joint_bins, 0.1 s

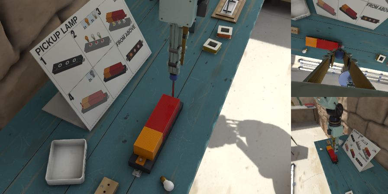R joints -27 50 85 0 46 23, 828 402 203, 0 0 -100, 7 -100 0, 30. Torso joints 243. Camera 623 1046 801, 28 -60 -75, -90 -43 0

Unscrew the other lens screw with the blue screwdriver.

128 128 128 128 128 96 0 128
